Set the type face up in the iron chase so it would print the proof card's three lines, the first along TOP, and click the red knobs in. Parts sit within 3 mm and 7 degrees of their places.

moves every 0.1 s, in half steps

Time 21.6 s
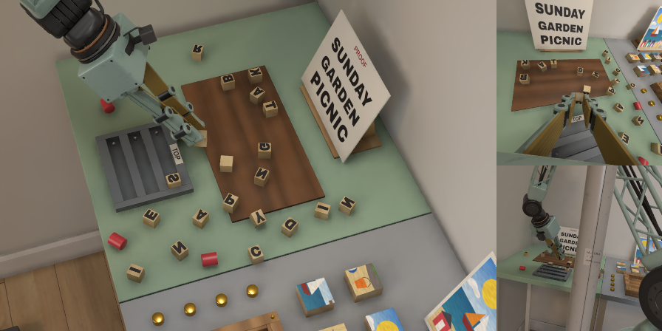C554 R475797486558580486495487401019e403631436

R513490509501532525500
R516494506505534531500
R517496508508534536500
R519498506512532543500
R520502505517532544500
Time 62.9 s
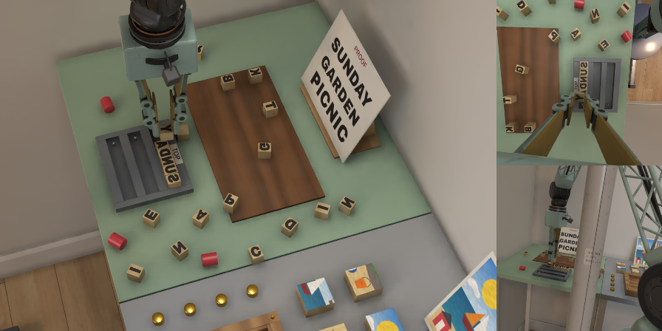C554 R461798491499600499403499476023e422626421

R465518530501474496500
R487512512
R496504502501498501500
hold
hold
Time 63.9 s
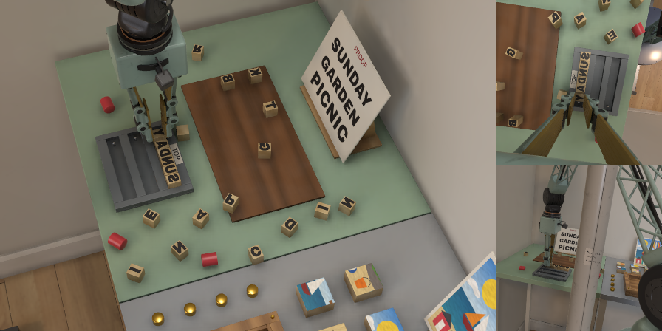C554 R458806493500600500405500468023e421630427

R501512499500500500510
R501504499500500500506
hold
hold
hold
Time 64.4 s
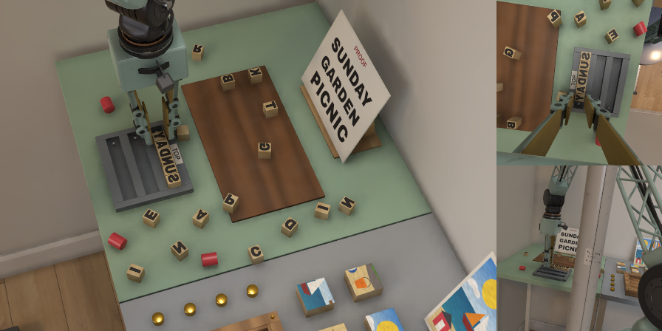C554 R458807493500600500405500468029e421631428

hold
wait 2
R500474500
R503450500500500500505
R520456496500504500500
R546484493500510500500
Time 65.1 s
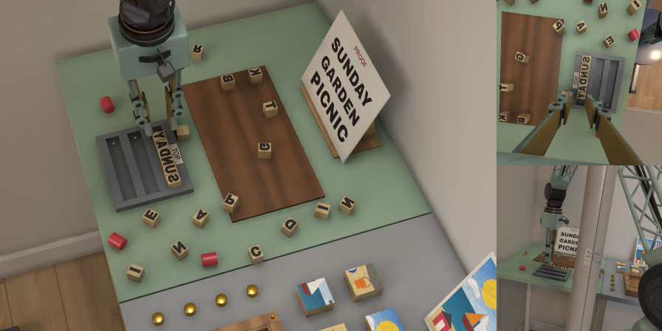C554 R461799493501600500405500470034e420628424

R587502489499516501500
R617500486500522500500
R635502484500526500500
R634500483501526499500
R629502484500522497500
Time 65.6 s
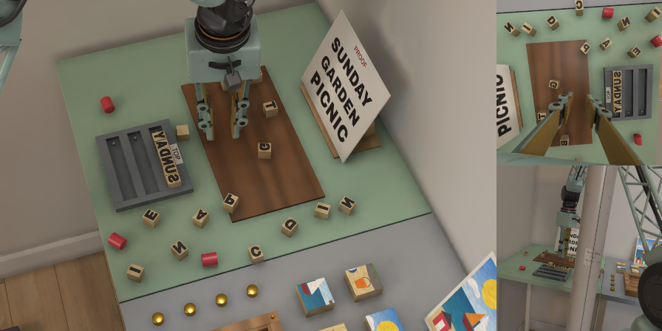C554 R492799489498600500400498490034e436634422

R617504484500520497500
R589504488501516496500
R556504491501510496500
R524500497
hold
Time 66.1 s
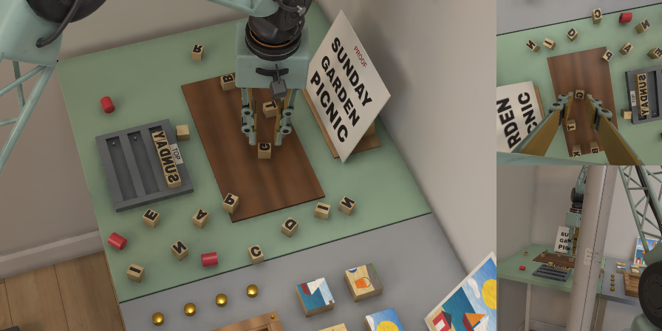C554 R509800487498600500400498500034e448640420

R499500501
hold
R500504500
R500518500
R499536501
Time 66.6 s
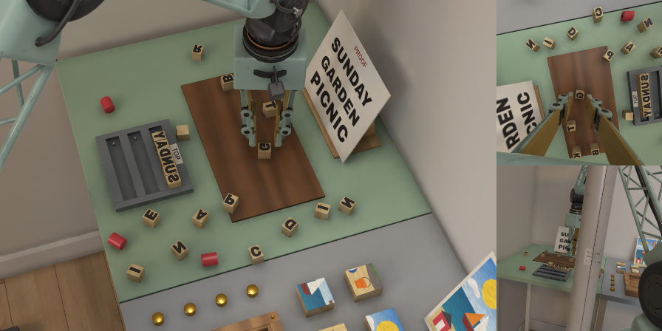C554 R509802487500600500400500500034e448640421

R499536501
R500524500500500500478
R500510500
hold
R500500500
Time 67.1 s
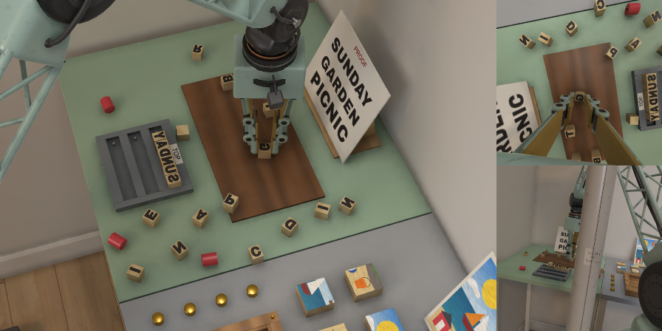C554 R509807487500600500400500500023e450643423

hold
hold
hold
hold
R500472500
R496448499
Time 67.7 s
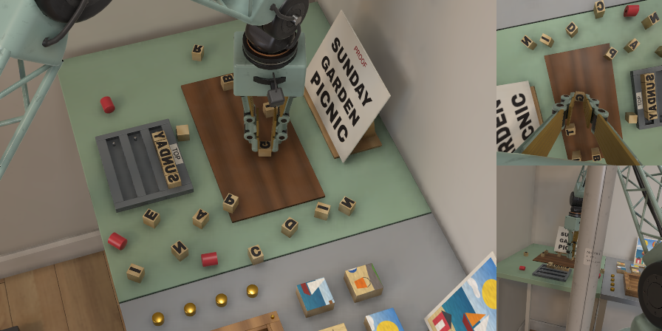C554 R509803487500600500400500500023e449642422

R478442491500496500500
R454464483500492500500
R413482465499486501500
R377492452497480500500
R358500446497476500500
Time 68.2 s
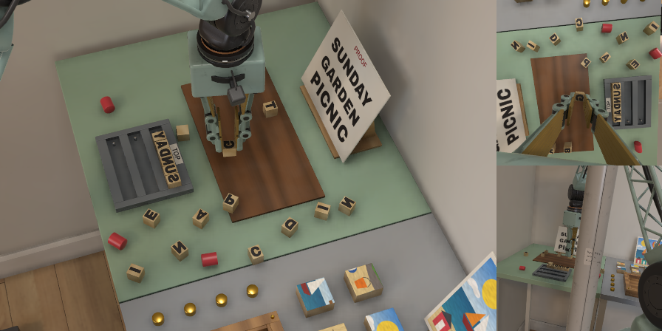C554 R488796479502600501401502488023e436629415

R357500444497476503500
R364506445497476506500
R377510452497478506500
R410516465497482506500
R445518478495488506500
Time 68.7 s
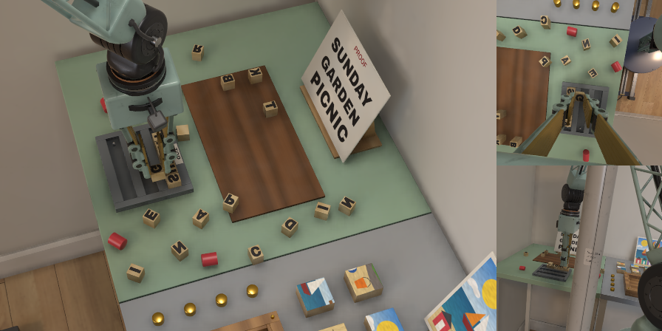C554 R458799467503600502405503469023e418618409

R477514490
R493506496
hold
hold
R501516501
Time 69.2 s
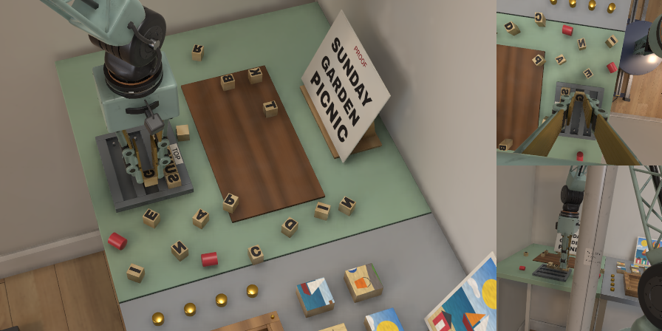C554 R456800466500600500405500468023e418619410

R500530500
R501532499
R500522497
R500516497
R501512499501500499510
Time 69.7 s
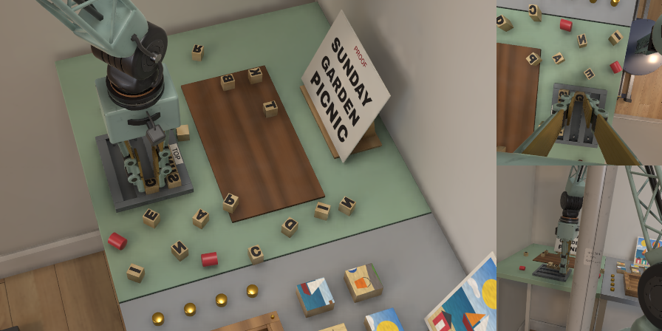C554 R456807466500600500405500468023e421622414

R503504497500500500506
R501500499
hold
hold
hold
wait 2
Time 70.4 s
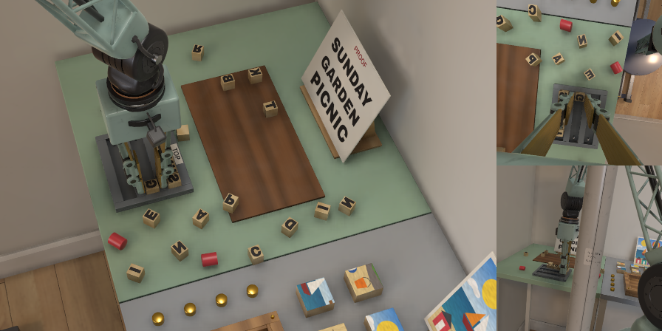C554 R457807465500600500405500468029e421622414

R500474500
R501450499500498500505
R513456488500488500500
R531484477500476500500
R556500459500460500500
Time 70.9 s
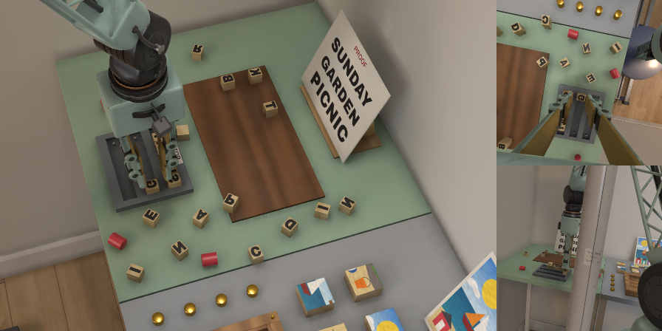C554 R460800463500600500408500460034e420618408

R573500445500446500500
R583502440500438500500
R580506440500438500500
R564508452499452499500
R542510468497470497500
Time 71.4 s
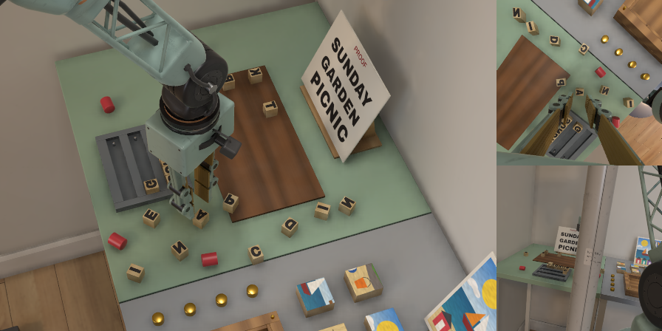C554 R479801449498600501439500421034e432619400

R520506486498484496500
hold
R500500500
hold
R500502500
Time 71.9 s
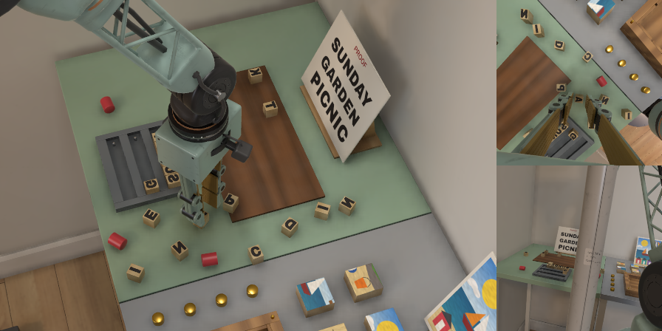C554 R482801447500600501445501416034e433620399

R500516500
R499534501
R499536501
R500526500500500500478
R500512500
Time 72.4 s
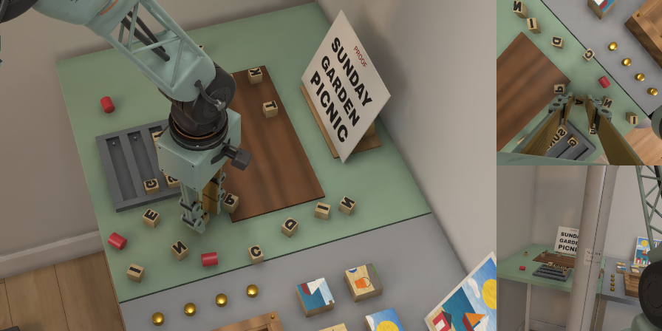C554 R482808447500600500445500416034e437623403

hold
hold
hold
hold
hold
hold
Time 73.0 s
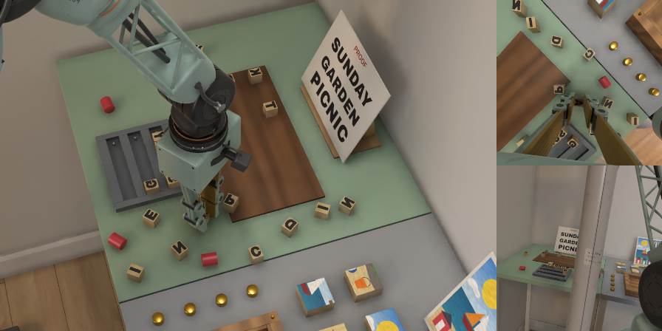C554 R481808447500600501445500417023e437623403

R500474500
R500450500500496500500
R493446505500484500500
R488468511500466500500
R477478520499440501500
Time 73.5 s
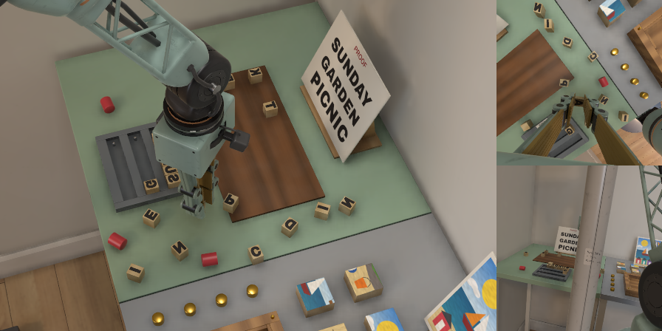C554 R480799449500600501461501408023e431619399

R469480529500420500500
R465486533500410500500
R465494533500408500500
R466500532500408500500
R465500530500408503500
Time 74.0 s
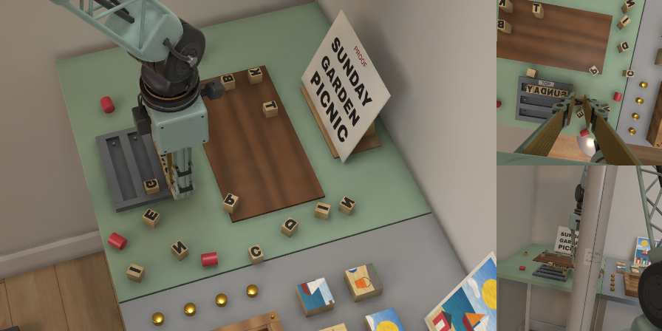C554 R470796457501600500542500409023e425617402

R465500530500408503500
R465500530501408501500
R465502530501408501500
R465502530501408501500
R466506532501408501500
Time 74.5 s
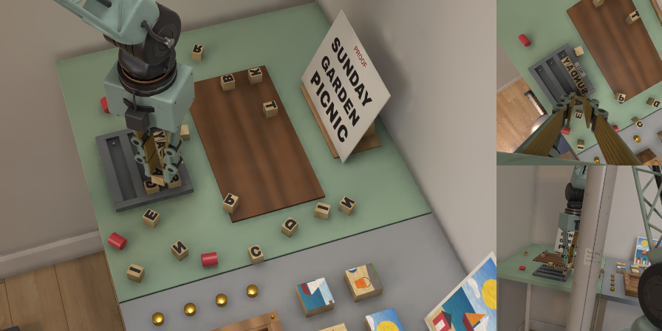C554 R461797465500600500596500472023e420618407

R465510530501410501500
R468516527500414500500
R476516521500436500500
R485510514501460501500
R495504506501482501500
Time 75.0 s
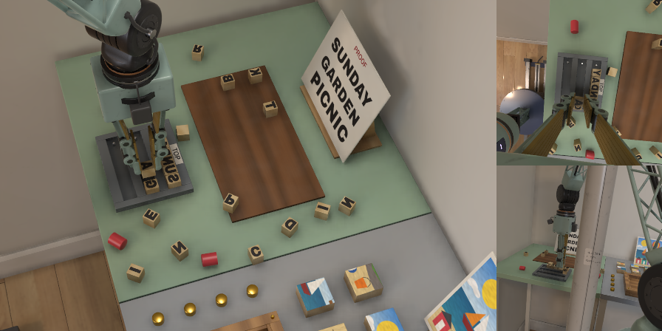C554 R455800471500600500595500530023e417620412

R499500501501494501500
hold
hold
R500516500
R500530497
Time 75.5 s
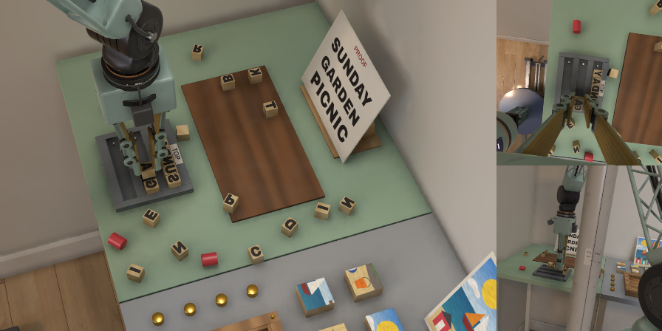C554 R455802471500600500595500531023e418620413

R500532497
R500522497
R501516499
R501510499500500500510
R501504499500500500506
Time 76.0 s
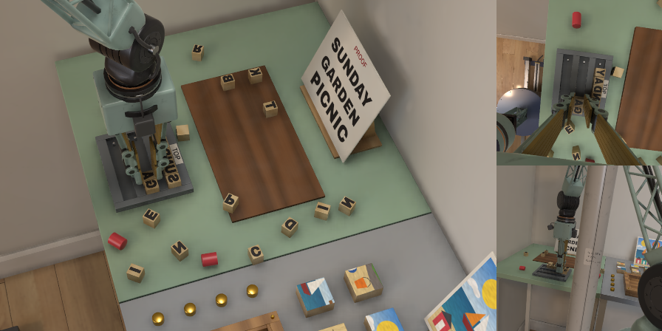C554 R455807470500600500595500531023e420623416

hold
hold
hold
hold
R500474500
R500450503500502500505
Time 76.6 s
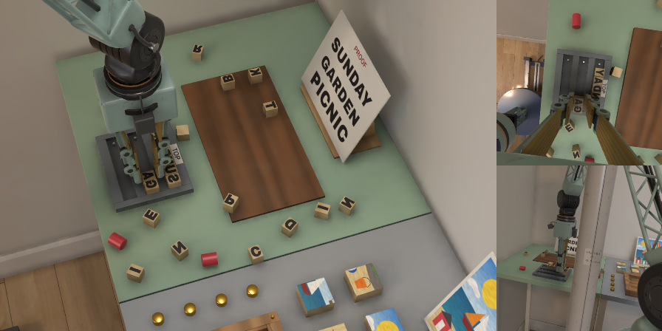C554 R455803470500600500595500531029e420622415

R505456518500512500500
R511484539500528500500
R519502568499552501500
R525500589500568500500
R530504602500576500500
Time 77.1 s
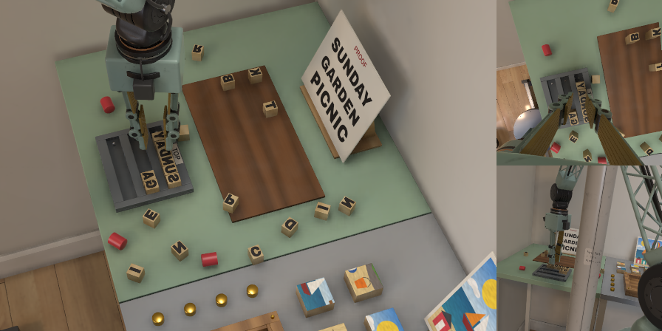C554 R460799486500600499600500490034e419624419

R528500603500578500500
R530502605501580499500
R530504605504580498500
R528502603504578498500
R530502605504578498500
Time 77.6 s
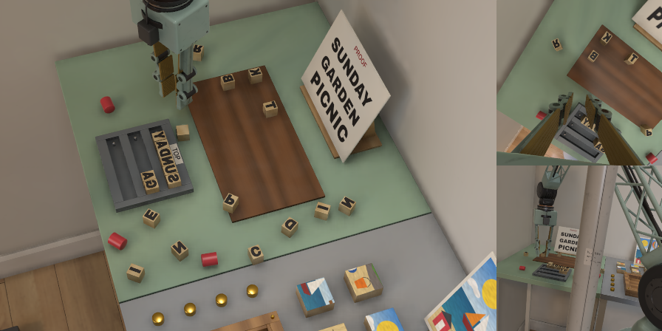C554 R467799513499600498567499426034e424637434

R529502606504580498500
R528502603504580496500
R530502602504578496500
R530506602504578498500
R528510598504574498500
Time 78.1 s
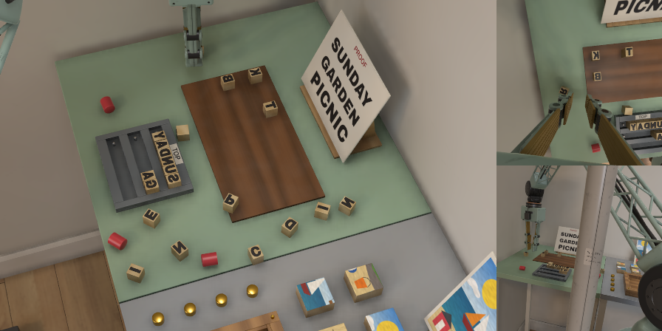C554 R475800540499600498501498400034e428653450

R520512574504556498500
R513512546505536497500
R507506519505516497500
hold
hold
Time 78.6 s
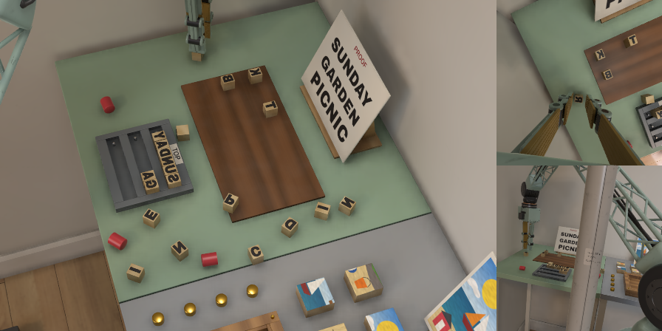C554 R477801549500600499478499403034e430662456

R501500499503500500500
hold
R501504501
R499520501
R500536500
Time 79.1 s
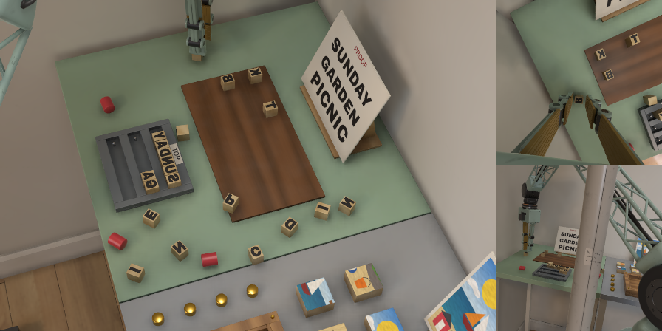C554 R477804549500600500478500403034e430662456

R500536500
R500522500500500500478
R500510500
hold
hold
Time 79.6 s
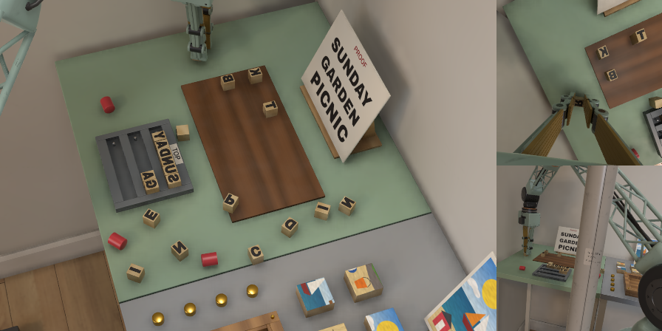C554 R477808549500600500478500403023e431664458

hold
hold
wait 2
R500474500
R499448499500498500500
R493438483500486500500
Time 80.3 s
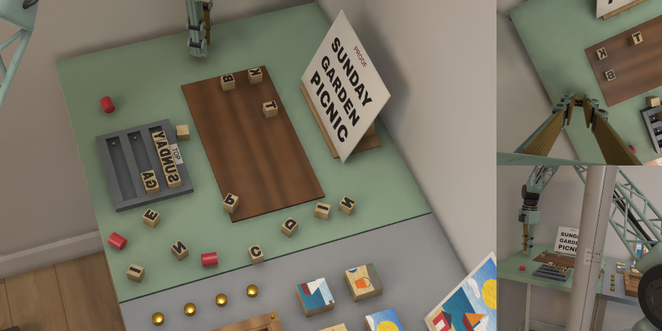C554 R477803549500600500478500402023e430662456

R488454465500470500500
R479474436499448501500
R471486415499430501500
R469496405499422501500
R468496404497422500500
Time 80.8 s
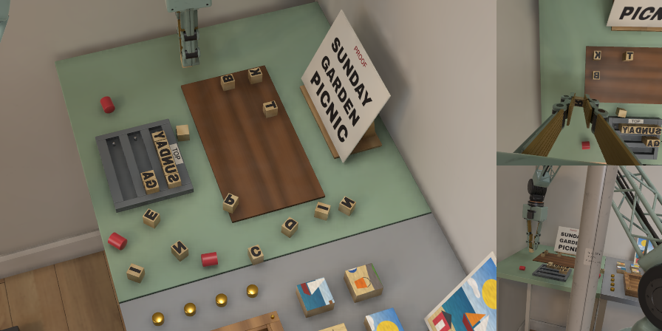C554 R471796531500600502528502404023e425645443

R469500405494420500500
R469500405494420500500
R469500405496422502500
R468498404496422502500
R468498404496420502500
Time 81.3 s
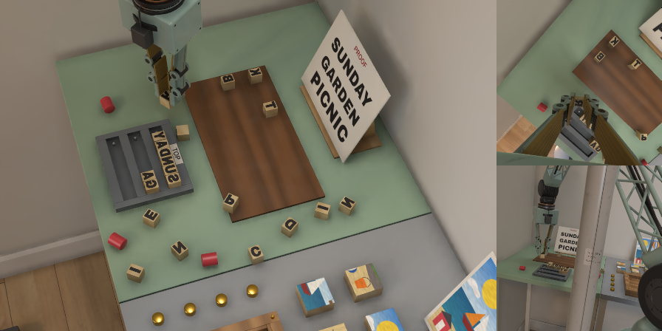C554 R463796506501600502585501448023e420631429

R469500405494420500500
R469502405494422500500
R468506407496424502500
R471512412496428502500
R479516433496444502500
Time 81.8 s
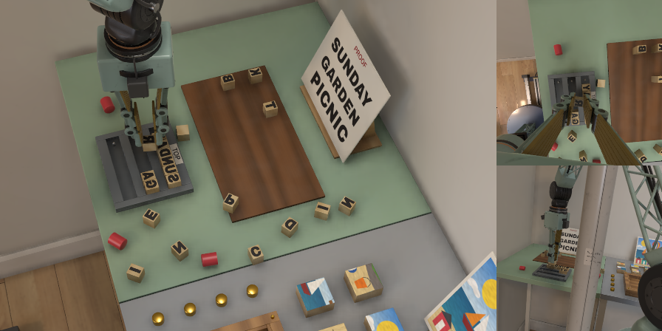C554 R455798481500600502599499516023e416621416

R486516458496466502500
R495510482496484502500
hold
hold
hold
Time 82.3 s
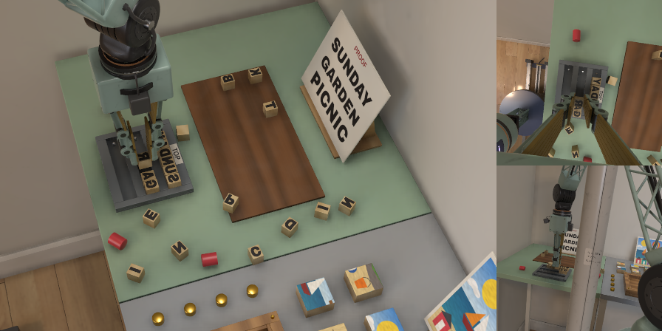C554 R453800476499600500595501532023e416621415

R500516500
R501530499
R501532499
R500522497
R500514497501500499500
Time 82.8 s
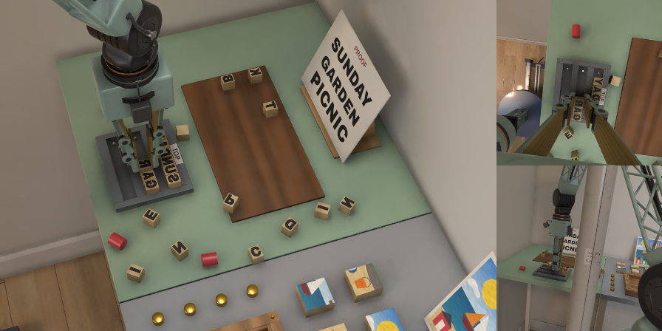C554 R453805475499600500595501532023e419624418

R501512499501500499510
R501504499500500500506
R500502500
hold
hold
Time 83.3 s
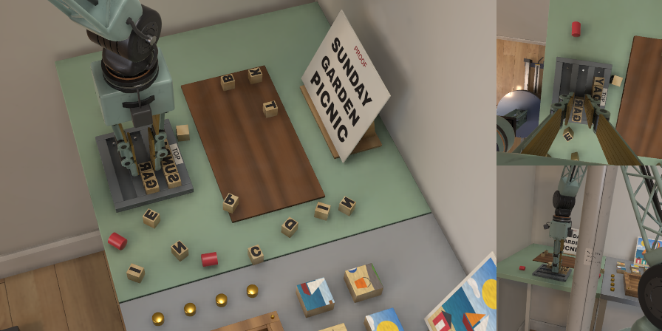C554 R453807475500600500595500532029e419624419

hold
R500472500
R504450498500498500505
R521456489500494500500
R547484478500490500500
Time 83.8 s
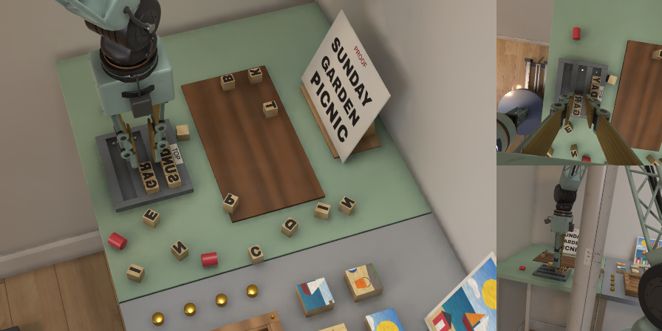C554 R455799474500600500594500534029e417621414

R587500460500480500500
R617500444500472500500
R635502439500468500500
R637500437499466499500
R635500436498466496500
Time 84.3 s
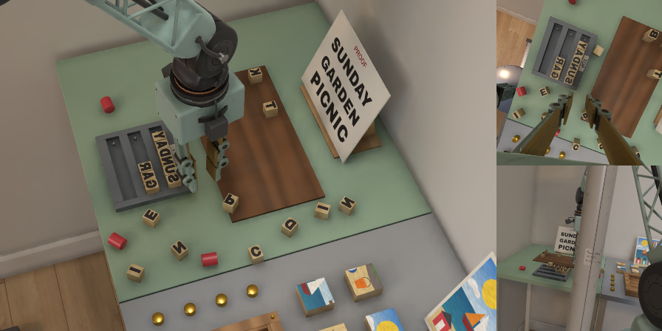C554 R484799461498600501583501556034e434623406

R635502436498466496500
R630504439498466496500
R620506444497468495500
R587508457498476493500
R554510476498486493500
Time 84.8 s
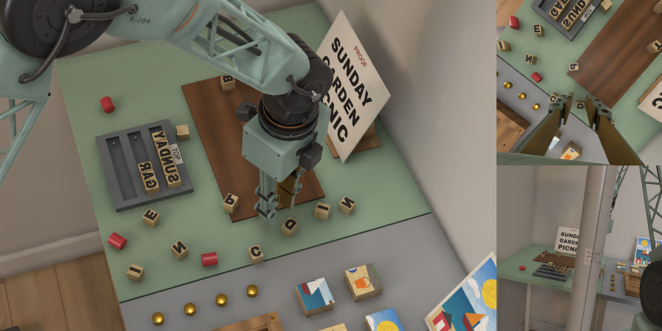C554 R515800446498600501564501577034e452630398

R523508489
R507504498498498496500
hold
hold
R501520501
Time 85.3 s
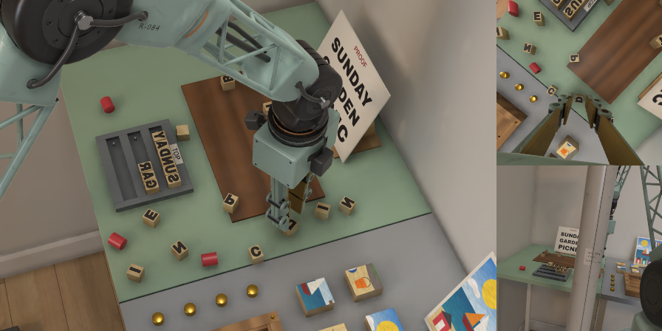C554 R518801445499600500561500579034e453630398

R501536501
R499538501
R497522500500500500478
R500510500
hold
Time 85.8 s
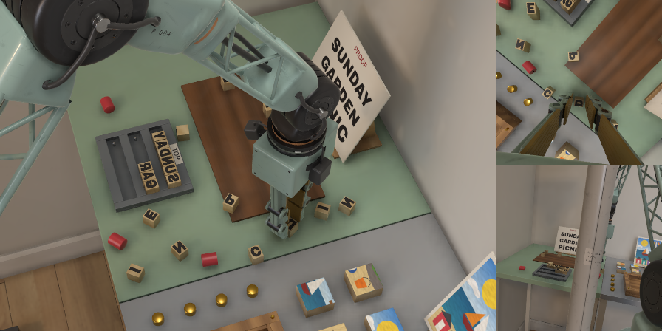C554 R518808445499600500561500579031e457634400

hold
hold
hold
hold
hold
R500474500
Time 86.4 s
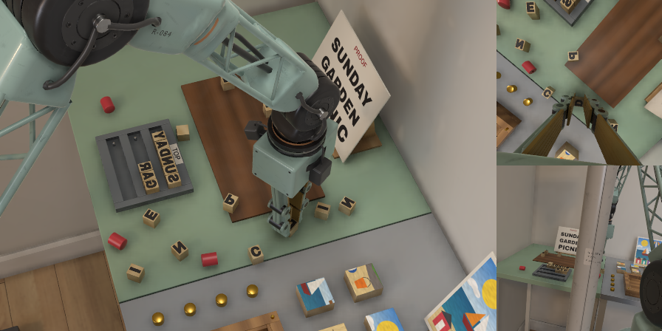C554 R518808445499600500561500579023e457634400

R496448502
R482438508500504500500
R463452521500510500500
R431474538499518501500
R404488551499526501500
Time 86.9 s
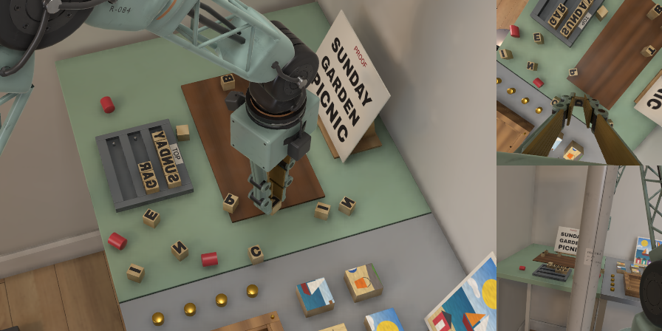C554 R508796451500600500569500572023e446626399

R389500561499530501500
R383498562500530503500
R385500563500528503500
R383500562502528504500
R383500562502528504500
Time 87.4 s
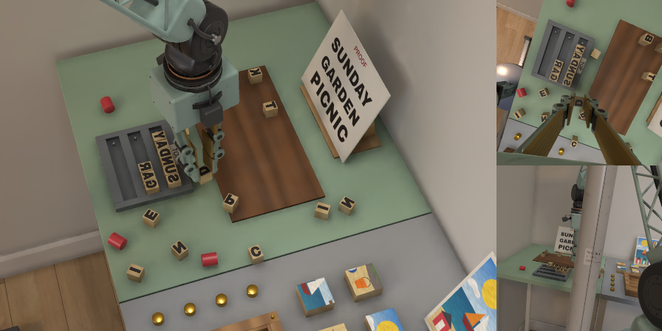C554 R477796467502600499586499551023e429622408

R386500562503528503500
R391508559503526505500
R402512552503522505500
R428518538503516505500
R455518524502510504500
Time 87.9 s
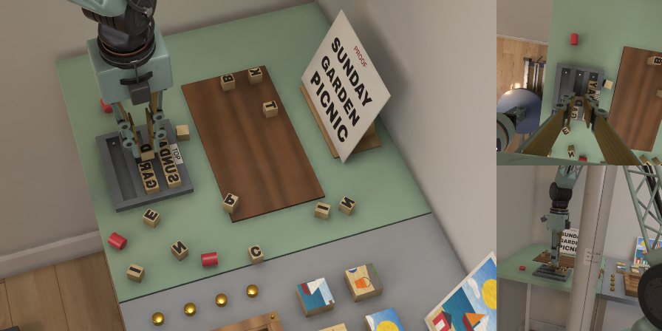C554 R453799480502600499594499533023e415621416

R482512511
R495504503502502504500
hold
hold
R501516499
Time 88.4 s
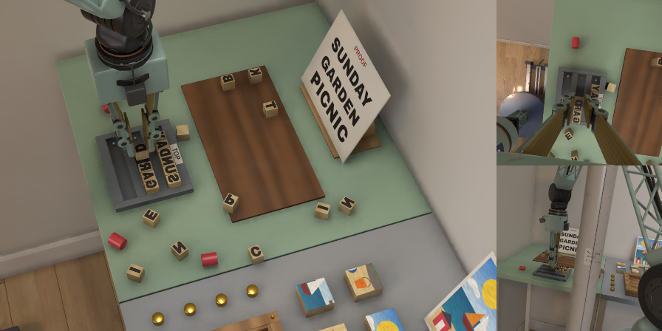C554 R451800480500600500595500532023e415622417

R501530499
R501532499
R501522499
R501516499
R501512499500500500510
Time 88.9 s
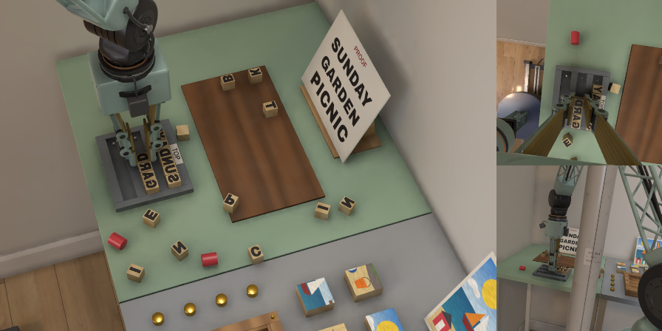C554 R451807480500600500595500532023e418625421

R501504499500500500506
hold
hold
hold
hold
R500472500
